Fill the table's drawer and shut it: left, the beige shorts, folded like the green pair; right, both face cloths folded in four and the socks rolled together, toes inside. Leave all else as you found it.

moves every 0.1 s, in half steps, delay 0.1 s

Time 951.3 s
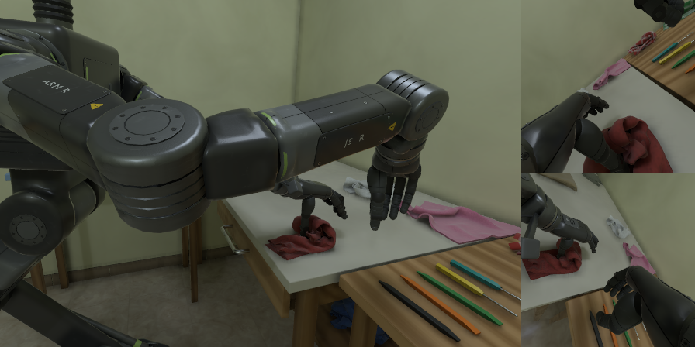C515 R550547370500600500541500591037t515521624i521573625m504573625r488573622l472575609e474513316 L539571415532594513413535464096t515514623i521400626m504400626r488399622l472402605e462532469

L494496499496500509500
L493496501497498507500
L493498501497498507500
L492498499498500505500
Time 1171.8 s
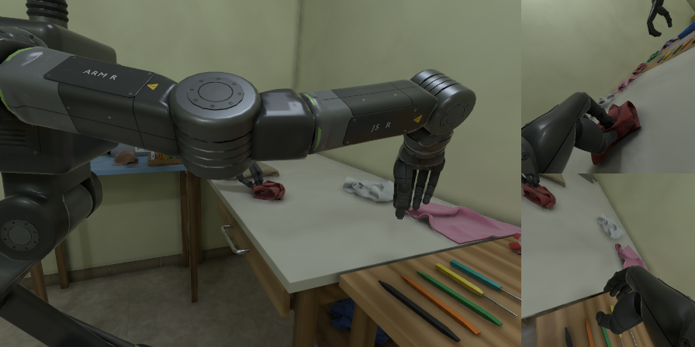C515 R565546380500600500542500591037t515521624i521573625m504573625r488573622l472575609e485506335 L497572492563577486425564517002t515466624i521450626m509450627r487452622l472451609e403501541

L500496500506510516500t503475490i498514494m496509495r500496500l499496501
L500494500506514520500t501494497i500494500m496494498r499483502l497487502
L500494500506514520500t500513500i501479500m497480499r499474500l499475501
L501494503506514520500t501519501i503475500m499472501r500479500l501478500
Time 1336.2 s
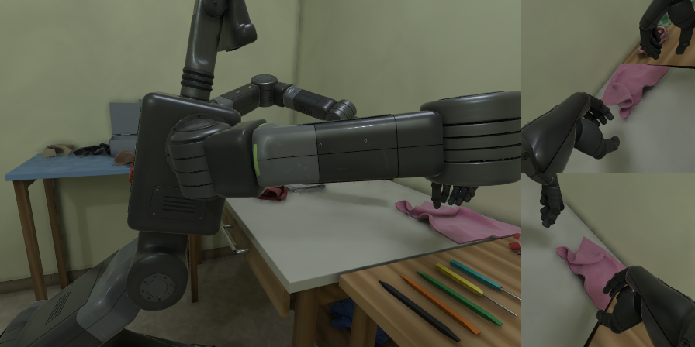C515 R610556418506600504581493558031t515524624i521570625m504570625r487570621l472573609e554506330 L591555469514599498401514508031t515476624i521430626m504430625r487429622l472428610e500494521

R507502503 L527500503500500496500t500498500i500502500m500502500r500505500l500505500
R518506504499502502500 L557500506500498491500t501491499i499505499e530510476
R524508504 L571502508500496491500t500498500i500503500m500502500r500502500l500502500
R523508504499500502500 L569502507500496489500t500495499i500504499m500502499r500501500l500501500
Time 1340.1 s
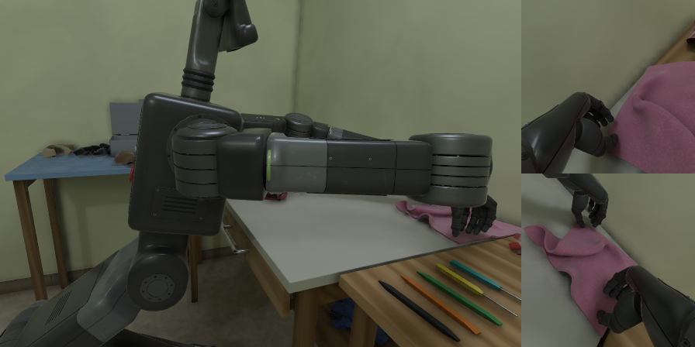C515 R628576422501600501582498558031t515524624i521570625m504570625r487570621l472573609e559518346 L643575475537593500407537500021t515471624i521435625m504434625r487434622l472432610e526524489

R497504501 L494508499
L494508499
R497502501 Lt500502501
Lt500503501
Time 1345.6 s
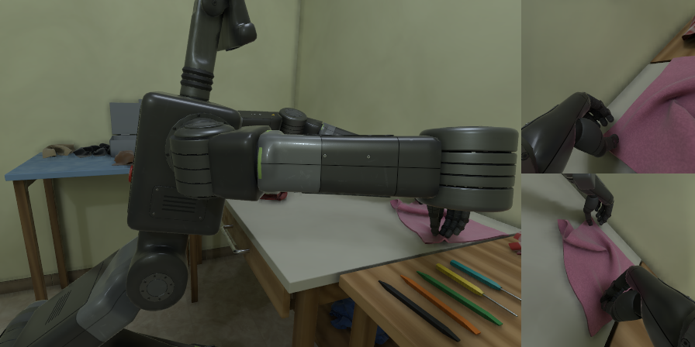C515 R610575419501600501582498558000t514542624i520548624m503554626r487547622l472549610e557515333 L636576478537593500407537500023t515472624i521435625m504434625r487434622l472432610e522521499

R471498496 L486508507
R471498496 L486506507
R471498496 L486506507t499507502
R469498495e496494489 L485506509
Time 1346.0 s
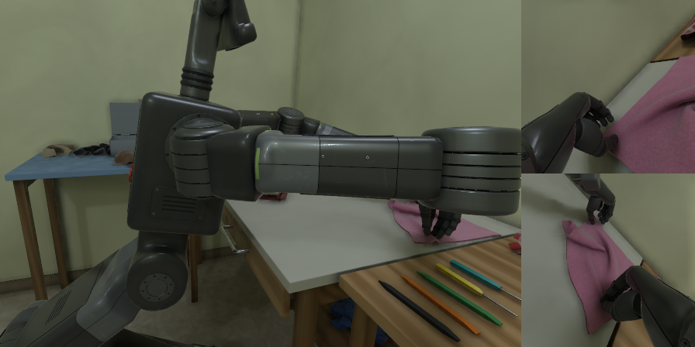C515 R605575418502600501582498558000t514542624i520548624m503554626r487547622l472549610e556515330 L634576479537593500407537500022t514472624i521435625m504434625r487434622l472432610e521521502

R471498496e496492489 L486506507
R482498496
L494506504
Lt500508501
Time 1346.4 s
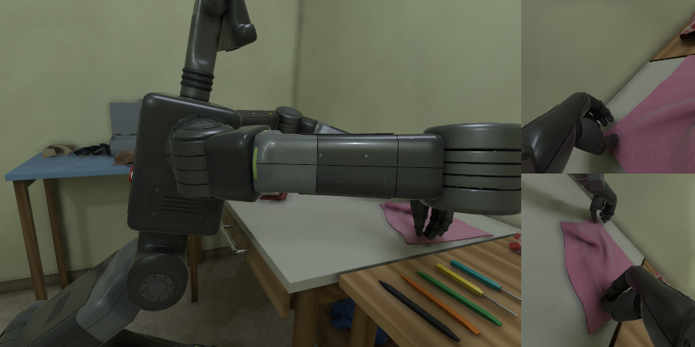C515 R599575417501600501582498558000t514542624i520548624m503554626r487547622l472549610e555514328 L633576480537593500407537500021t515471625i521435625m504434625r487434622l472432610e519520504

hold
hold
hold
R485498500 L482508501t499509501
R470500498 L470506499
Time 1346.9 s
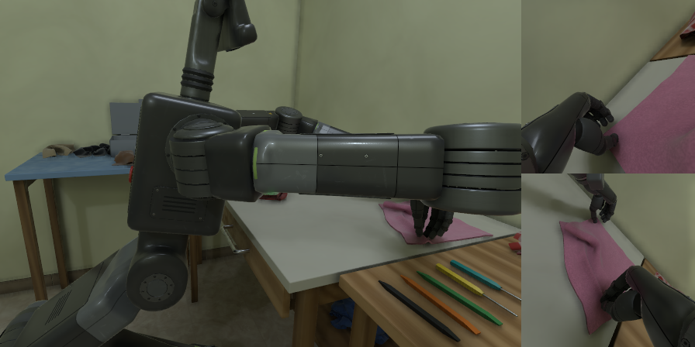C515 R599575417501600501582498558000t514542624i520548624m503554626r487547622l472549610e555514328 L633576480537593500407537500021t515471625i521435625m504434625r487434622l472432610e519520505

R464498497 L463506499t499509501e483496527
R464498497 L463506499t500510501
R464498497 L463506499
R465498495 L462506496
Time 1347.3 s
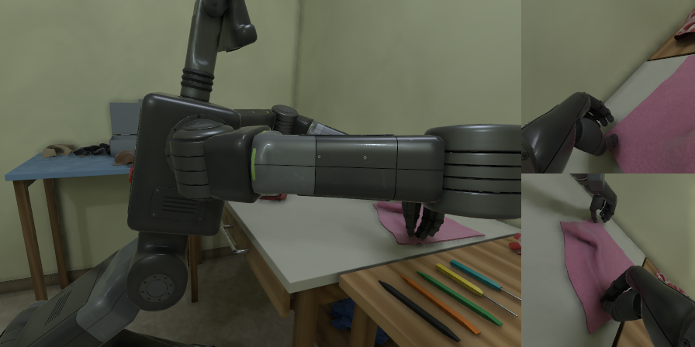C515 R593575416501600501582498558000t514542624i520548624m503554626r487547622l472549610e554514325 L627576480537593500407537500022t514472624i521435625m504434625r487434622l472432610e516519510

R464500497 L462508496
R464500497 L461508498t500507501
R465500495 L463508499
R465498495e496494494 L463508499
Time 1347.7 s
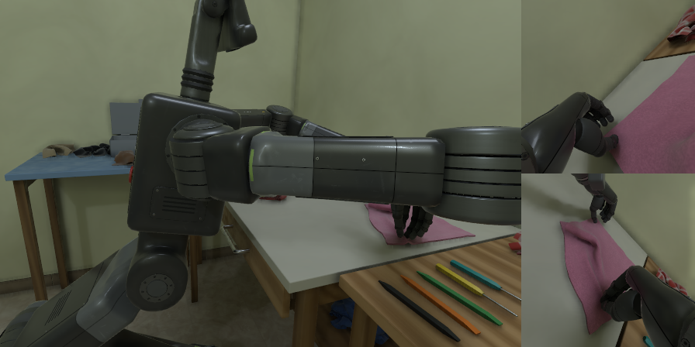C515 R586575415501600501582498558000t514542624i520548624m503554626r487547622l472549610e553514323 L620576479538593500407538500023t515473624i521435625m504434625r487434622l472432610e512520516

R464498497 L464508497t501507501
R464498497 L462506496t501507501
R465500495 L463508499e484500517
R467498496 L466506498
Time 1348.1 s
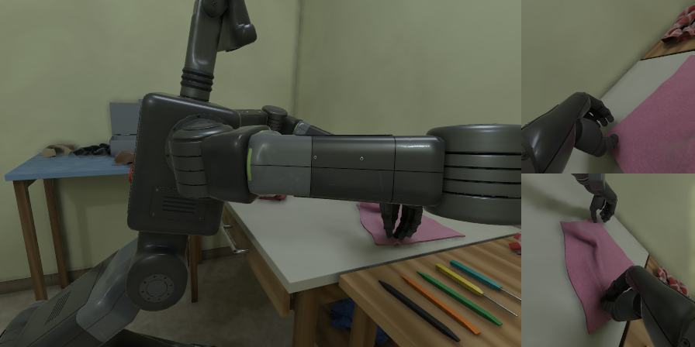C515 R579575414501600501582498558000t514542624i520548624m503554626r487547622l472549610e552514321 L613576478537593500407537500022t515472624i521435625m504434625r487434622l472432610e508520520

R479498497 L477506498t500507501
hold
hold
hold
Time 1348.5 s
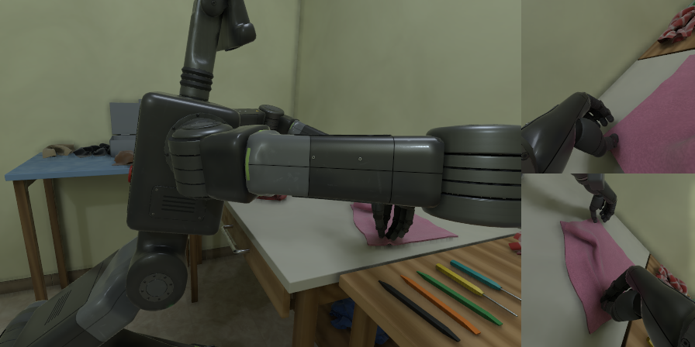C515 R575575414501600501582498558000t514542624i520548624m503554626r487547622l472549610e552514321 L608576477537593500407537500022t515471624i521435625m504434625r487434622l472432610e506520522

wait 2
Rt505530485i500487493m501489494r500501500 Lt500506501
Rt504516493i500496498m501497497r500507501l499505500
Rt502495500i501511501m501508499r500513501l499516501
Rt502483501i501515501m501514500r499520500l500518500
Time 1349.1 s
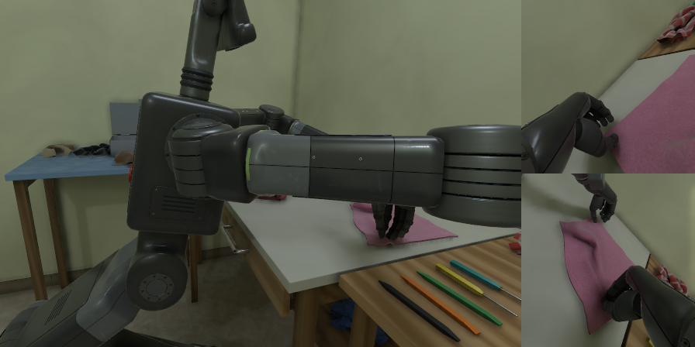C515 R575575414501600501582498558000t513542624i518550625m503555626r487549622l472550609e552513321 L608576477537593500407537500022t515471624i521435625m504434625r487434622l472432610e506519522

Rt501480501i502518500m501513499r500516500
Rt500487501m500507500r501508499l501506499 Lt500506502
Rt500496500i501505500r501503499l501504499
Rl501503500
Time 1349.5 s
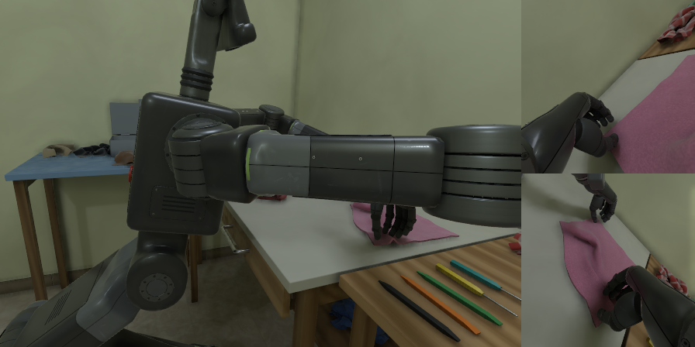C515 R575575414501600501582498558028t515525624i521567625m504569625r487568622l472568609e552513321 L608576477537593500407537500022t515471624i521435625m504434625r487434622l472432610e506519522

hold
Lt499506501
Lt499507501
hold
R497496501
R497490501
R498482499
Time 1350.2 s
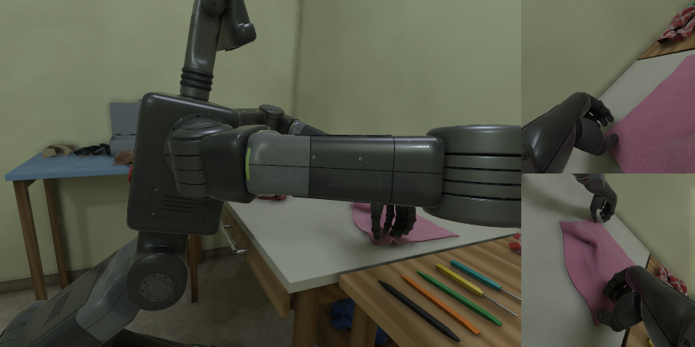C515 R575575414501600501582498558029t515525625i521568625m504569625r488569621l473571609e552513321 L608576477537593500407537500022t515471625i521435625m504434625r487434622l472432610e506519522

R498478499
R498478499
R499478502
R500482500
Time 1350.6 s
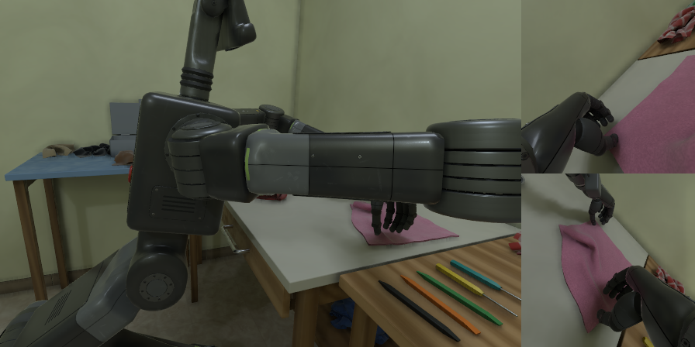C515 R575572414501600501582498558029t515525625i521568625m504569625r488569621l473571609e551512320 L608576477537593500407537500022t515471625i521435625m504434625r487434622l472432610e506519522

hold
R498494499
Lt500507500
hold
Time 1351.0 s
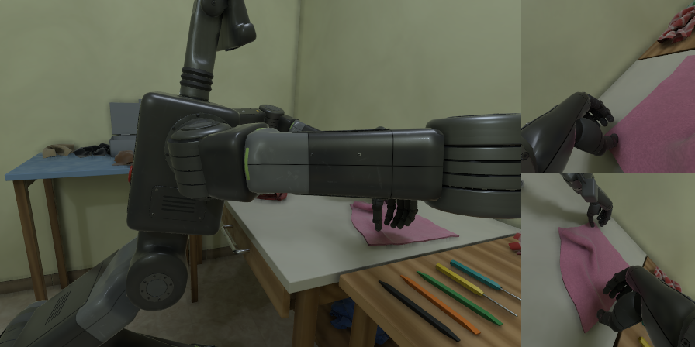C515 R575569414501600501582498558029t515525625i521568625m504569625r488569621l473571609e551511320 L608576477537593500407537500022t515471625i521435625m504434625r487434622l472432610e506519522

R504496502 L497504503t500511500i500497500m500497500r500497500l501497500
R517490506500502500500 L497498501t500511501
R531486510500504500500 L497494501t500511501
R539484511500506500500e507488519 L497492501
